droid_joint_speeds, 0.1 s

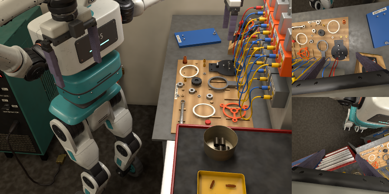R joints 159 42 -115 94 -39 111 -129, 330 -230 450, 0 0 -100, 0 100 0, 128. L joints 76 83 -55 78 91 -109 32, 391 570 205, 3 -12 -99, -60 79 -11, 128. Torso joints 389. Base. Camera 944 -629 954, -51 55 -66, 77 63 -7

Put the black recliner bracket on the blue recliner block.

[-0.01, 0.02, -0.01, 0.05, -0.01, -0.03, 0.01, 0.00, 0.11, -0.27, -0.15, 0.02, -0.28, -0.01, 0.00, 0.00, 0.015, 0.000, 0.000, 0.00]
